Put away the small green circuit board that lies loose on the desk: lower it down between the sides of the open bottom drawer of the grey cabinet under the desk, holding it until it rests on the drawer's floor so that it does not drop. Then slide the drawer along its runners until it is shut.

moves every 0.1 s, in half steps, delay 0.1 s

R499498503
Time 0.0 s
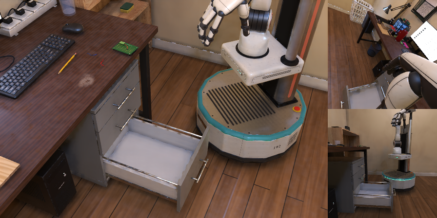C544 R554682536499600500406499465136t521485675i530648677m506649678r482650673l460647646e612639650

Ri499500500m500497500
Ri497500500m500473498r500485502l500497502
Ri494500500m501438479r501441491l502469509
Ri493500499m502424446r502416458l509424494
Rm503445439r503430424l510414454
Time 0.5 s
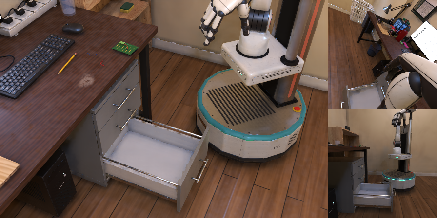C544 R554682536499600500406499465118t521485675i525648677m506600666r483607670l462626654e612639650

Rm502477457r502469435l506446436
Rm501495484r501494471l501486452
R501500502m500499491r501500497l500501478
Ri500501500m500500494r501500496l501501493
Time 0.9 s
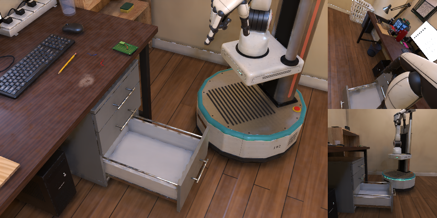C544 R554682536499600500406499465097t521484675i522643678m509562612r485556599l469555591e612639650

R491502510500498500500t500506501i500496500m500500495l501501495
R475506520498496501500t500511501i500490500
R457514533498492501500t500513501i500488500
R441520548498488501500t500513500i500489499
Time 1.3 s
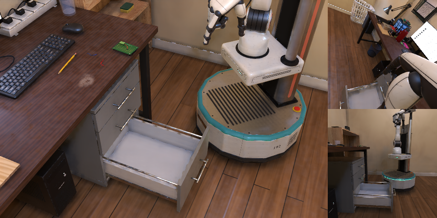C544 R550683538499600500407499463084t522493676i522635678m509562606r486557594l470556585e613639651

R427524557497486503500t499512500i499488500
R421524562495486504500t499512500i499488500
R421526562497486503500t500513500i500487500
R420526564497486503500t500512500i500488494
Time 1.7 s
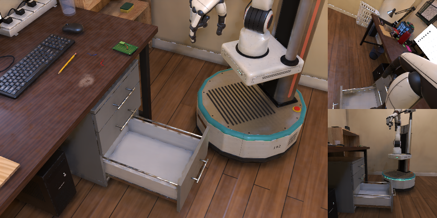C544 R534689550499600498412498453061t521508677i521620678m509562606r486557594l470556585e618639657

R420526564498486505500t501510499i501488486
R420526564496486506500t501509494i502488480
R421526562496486506500t501510486i502491485
R419528563498486505500t501509484i501497493
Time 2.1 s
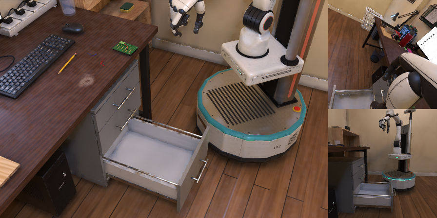C544 R517695563497600496418495443038t522523673i523602660m509562606r486557594l470556585e622640655

R419526563498488505500t499503491i500499499
R419528563498488505500t501505491
R419528563498486505500i500499500
R421526562498486505500t501504495
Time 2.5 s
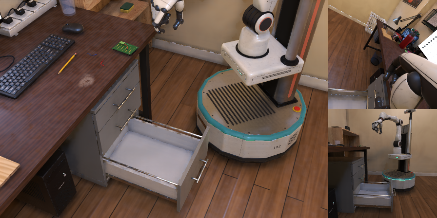C544 R499701577496600494425493434028t523531658i523600657m509562606r486557594l470556585e619639649

R423526561499486503500t499500502i500498499m500500499r500500499
R423528561499486503500t500502502i501495498m500500496r500500496l500500497
R421530562498488505500t500499501i500499500m501500500r499500500l500499500
R421530562498488505500t500502498i500499500m500500499r500500499l500500499
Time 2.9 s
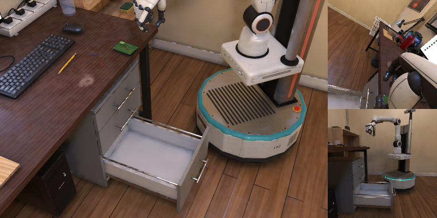C544 R481707590495600492433490426024t523533657i524596655m509562603r486557592l470556583e606639644

R424532559499488503500t500500498i499503501m500500503r500500502l501500502
R424536559499488503500
R429540556500486504500
R436542552498486505500i500501500
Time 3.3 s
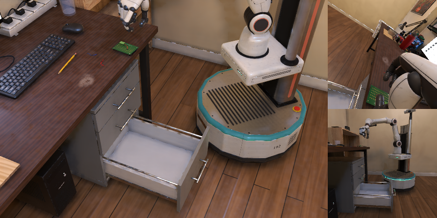C544 R464715603494599490442488420025t523534655i523599656m509562606r486557594l470556585e588642644

R452536537497488503500
R469526526499492503500
R486514514
R495504504
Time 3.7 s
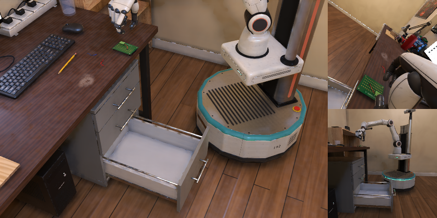C544 R454722610493599488449486415026t523534655i524599656m509562606r486557594l470556585e574647646

hold
hold
hold
hold
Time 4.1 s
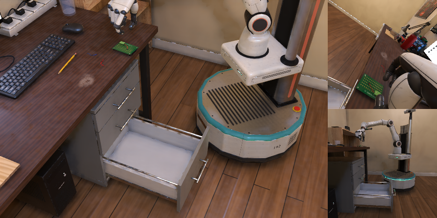C544 R454723610493599488449486415026t523534655i524599656m509562606r486557594l470556585e573647646

R503498501500498500500
R504496500
hold
hold
hold
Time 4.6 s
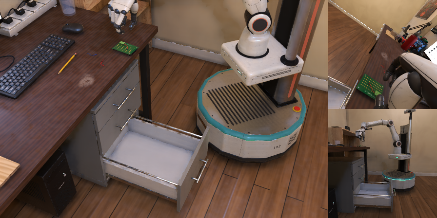C544 R454723610493599488449486415026t523534655i524599656m509562606r486557594l470556585e573647646

R494512500
R485528501
R479544501
R477550500
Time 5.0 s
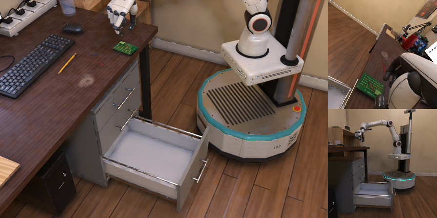C544 R452726610493599488449486415026t523534655i524599656m509562606r486557594l470556585e571648646

R483552500
R492544501
R498532501
R500522500
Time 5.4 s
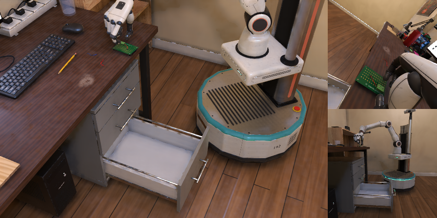C544 R448738610494599488449487415026t523534655i524599656m509562606r486557594l470556585e564652646

R503516501
R503514501
R503512501
R503510501
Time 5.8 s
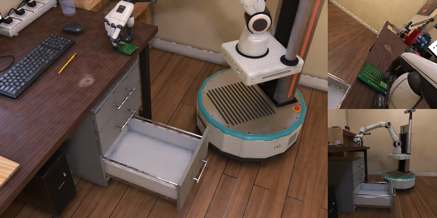C544 R448740610493599488449486415026t523534655i524599655m509562606r486557594l470556585e564652646

hold
Ri500500502
Rt501504500i500499502
Rt501507500i500496502
Rt501506500i500496501
Ri500496501
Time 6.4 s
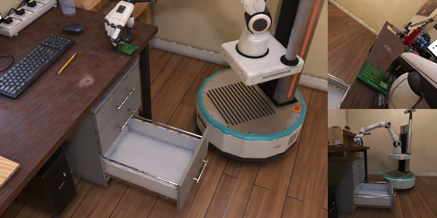C544 R448740610493599487449485415020t524538655i524598656m509562606r486557594l470556585e564652646

Ri500496501
Rt500501500
Rt500501500i500496501
Rt500502500i500496501
Rt500502500i500496501
Rt500502500i500496501
Rt500497500i501496501
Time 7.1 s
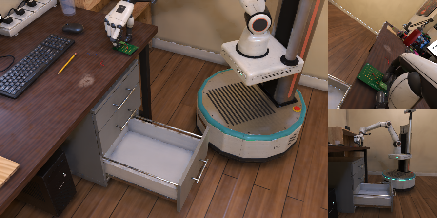C544 R448740610493599487449485415015t524542655i524595656m509562606r486557594l470556585e564652646

hold
Ri500496501
Ri500496501
Ri500496501
Ri500496501
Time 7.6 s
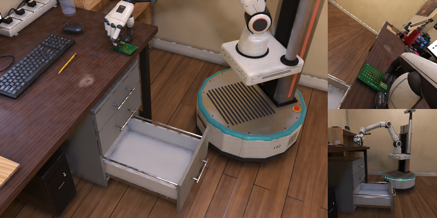C544 R448740610493599487449485415017t524539655i525592656m509562606r486557594l470556585e564652646

hold
Ri500496501
hold
Ri500496501
hold
Ri500497501
Ri500497501
Rt500504499i500500501m500500499r500500499l500500499
Rt500506498i500498500m500500496r500501497l500500497
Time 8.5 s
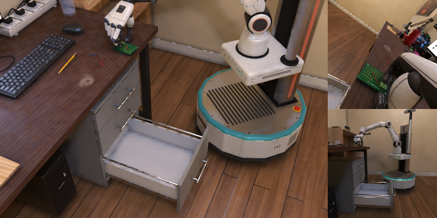C544 R448740610493599487449485415014t524540655i525588655m509562606r486557594l470556585e564652646

Rt501508498i501496499m500499495r500500496l501500496
Rm500500495r500500496l501501496
Rt501504499m500500495r500500496l501501496
Ri500496500m500500496r500500496l501501496
